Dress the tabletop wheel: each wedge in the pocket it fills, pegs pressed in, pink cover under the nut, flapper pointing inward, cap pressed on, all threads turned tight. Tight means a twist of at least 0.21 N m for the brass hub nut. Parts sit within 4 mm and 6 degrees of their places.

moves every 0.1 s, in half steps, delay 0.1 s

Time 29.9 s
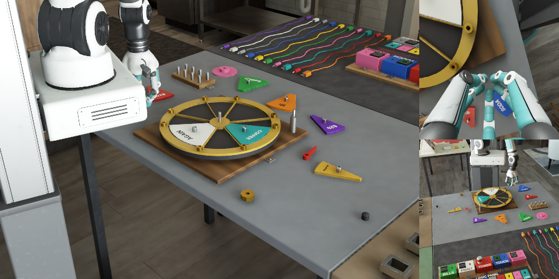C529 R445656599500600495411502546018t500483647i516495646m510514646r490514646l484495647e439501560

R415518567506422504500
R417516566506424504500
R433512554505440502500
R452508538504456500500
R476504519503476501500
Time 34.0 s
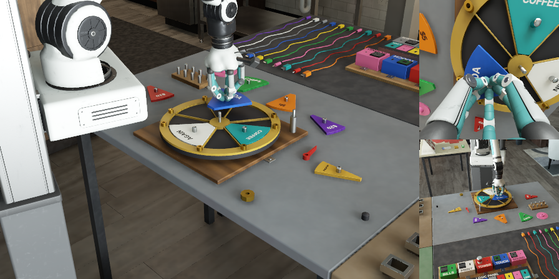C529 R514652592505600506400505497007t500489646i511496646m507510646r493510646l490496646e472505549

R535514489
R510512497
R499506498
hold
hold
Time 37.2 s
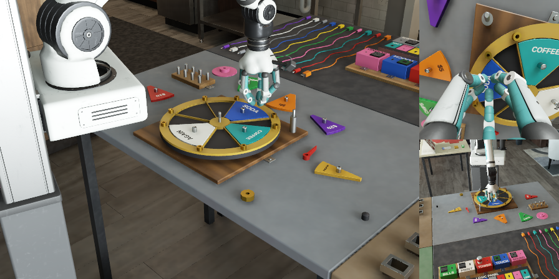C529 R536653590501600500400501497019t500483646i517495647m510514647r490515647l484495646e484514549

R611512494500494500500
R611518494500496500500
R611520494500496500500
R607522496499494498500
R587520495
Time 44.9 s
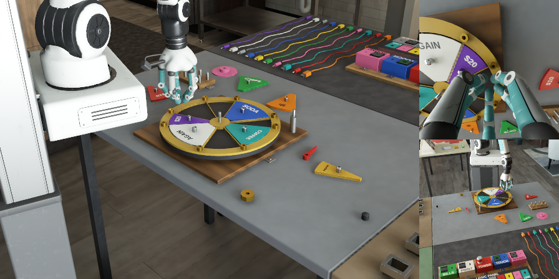C529 R474653601501600499522500597018t500483647i517495647m510515647r490514647l484494646e452502558

R452512605501442502500
R453516602501442502500
R453518602501442502500
R452516605503442501500
R453514602503446501500
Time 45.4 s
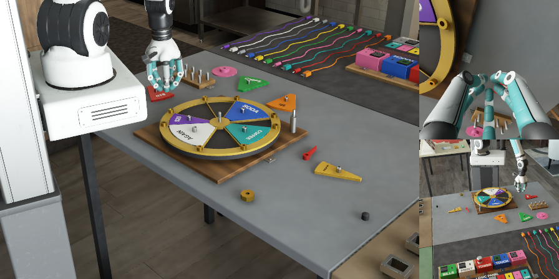C529 R461658630500600499468501595018t500483647i517495647m510515647r490514647l484494646e446514574

R462512581503456501500
R474510555501468502500
R487504527500482500500
hold
hold
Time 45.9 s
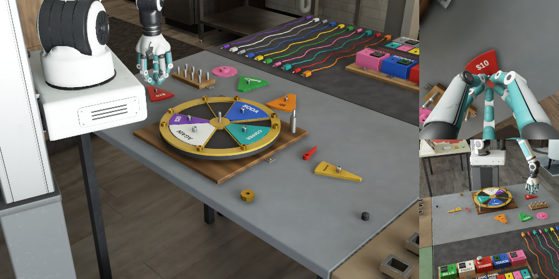C529 R453661647500600499440501580018t500483647i517495647m510515647r490514647l484494646e443521580

hold
R499510498
R498524496
R498530496
R499528498t500502500i498500500m499498500r501498500l501501500
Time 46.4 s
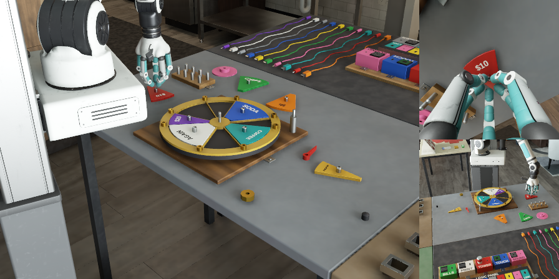C529 R453664647500600499440501580018t500483647i517495647m510515647r490514647l484494646e443524582

R499520498t500505500i495501500m497496500r503496500l504502500
R500512496t500505500
Rt500506500i495502500m497496500r503495500l505501500
R499500498i495502500m497495500r502497500l505501500
R499500498t500500499i499500500m499499500r500499500l505501500
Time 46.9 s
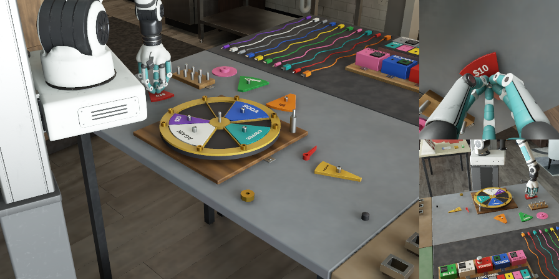C529 R453668647500600500440500580010t500487648i513496647m508511647r493511648l487496647e443526584

Rt500505497i495502497m497496497r503495497l505502497
Rt500510494i488504492m493490492r508489492l511504492
Rt500515492i482506488m489485488r511484488l516506488
R498498496i481506488m489485488r512484488l517506488
R500484496500504500500t500514492i482506488r511484488
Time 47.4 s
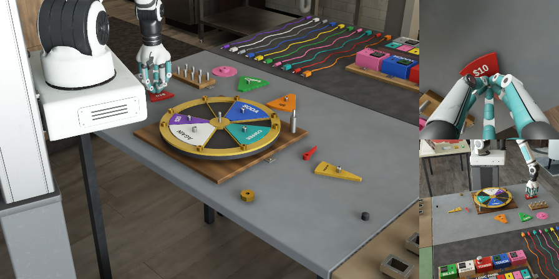C529 R453668647500600500440500580007t500489647i511496647m507510646r493510647l489497646e443526584

R504468494503510501500
R515454486503530501500
R525450474500552500500
R536452464502572499500
R543458456503588501500
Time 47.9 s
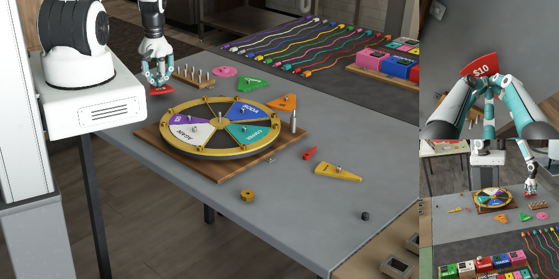C529 R457659643500600501466499594007t500489647i511496646m507510646r493509647l489497646e445517576

R545464455504594503500
R545468455502596504500
R545472455501596502500
R545476455501596502500
R545482455502596504500
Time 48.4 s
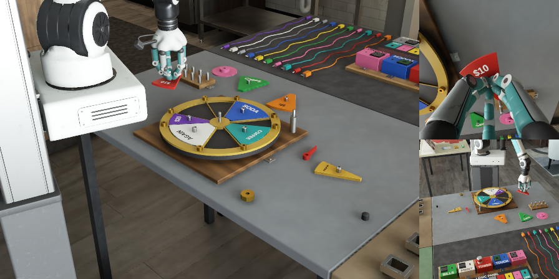C529 R470650631500600503552497585007t500489647i511496646m507510646r493509647l489497646e451508566

R545486455502596504500
R545490455502596504500
R545492455504596503500
R546496453503596505500
R545498455503594505500
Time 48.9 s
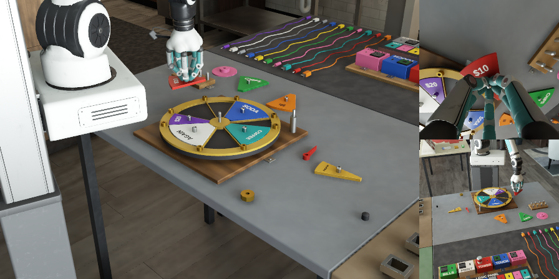C529 R482648620500600506599499511007t500489647i511496646m507510646r493509647l489497646e456504559

R545502455503594505500
R545506455503596505500
R545506455504596507500
R545508455504596507500
R545512455504596507500
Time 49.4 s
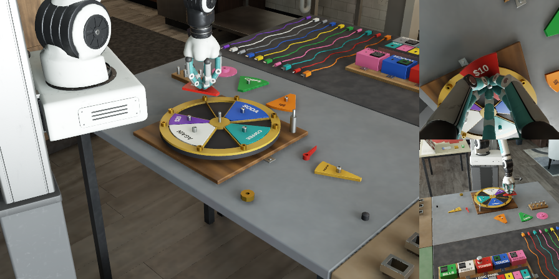C529 R495650608500600509570506429007t500489647i511496646m507510646r493509647l489497646e463503554

R543514456502592508500
R535516462501574506500
R524516472502552504500
R511514486501528502500
R504512494
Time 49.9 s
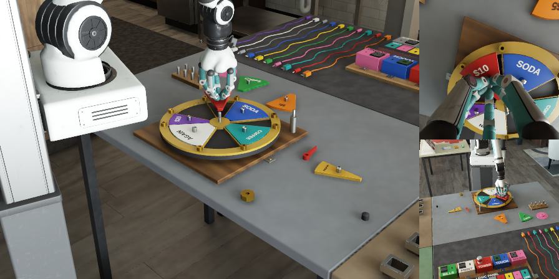C529 R504654599500599510509510401007t500489647i511496646m507510646r493509647l489497646e469505552

hold
R499500498500500500500
hold
hold
R498502496
R498504496497498499500
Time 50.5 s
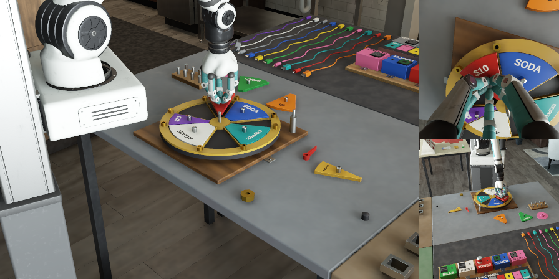C529 R505656599500600510507510401007t500489647i511496646m507510646r493509647l489497646e469506553

R501508497
R501510497
R499508494498500501500
R497504490t500510494i486504491m492489492r509488491l513503492
R498504492494500501500t500503498i495501497m497496497r503496497l504501497
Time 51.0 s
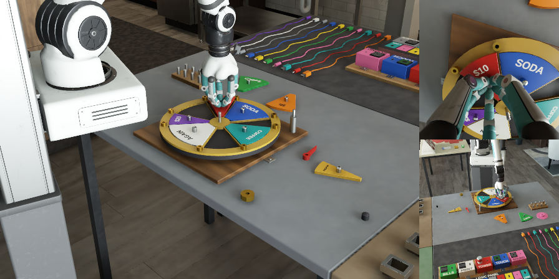C529 R504658598500600508508508401007t500489647i511496646m507510646r493509647l489497646e470508554

R499504494491500500500t500499500i501500500m500501500r500501500l499500500
R500504500489500501500
R500504500489500501500m500501500r500501500
R500500500493500499500t500499500i500500499m500500499r499500500l499500500
R499496498t500497499i503499499m502502499r498502499l497499499
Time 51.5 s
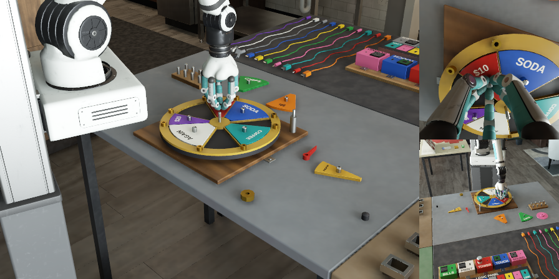C529 R505660598500600499508499400011t500487647i513496647m508512647r492511647l487496647e471510557

R499496498t500495499i505498499m503503499r497503499l496498499
Ri504499500l497499500
Rt500498500m501502500
Ri500500501m500500501
R499496498m500500501
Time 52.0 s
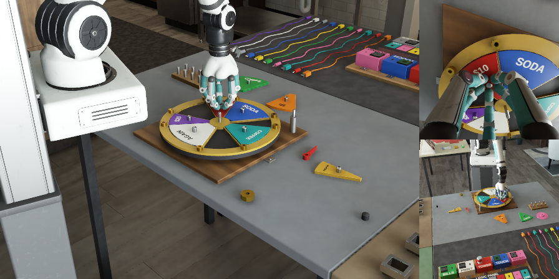C529 R505659598500600499508499400019t500482646i517495646m510514646r489514646l484495646e471510557

R499486498
R500474500
R504472513
R512474532
R525482564
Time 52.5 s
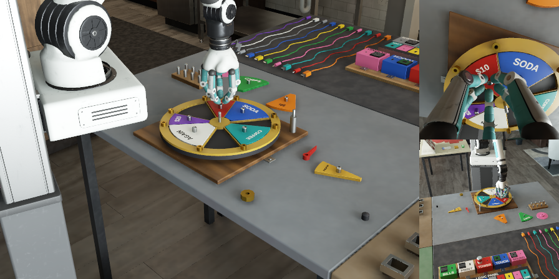C529 R506654601500600499508499400019t500482646i517495647m510514647r489514646l483495646e469508556

R537490591
R543496608
R544502615
R545510616
R545516616504500498500
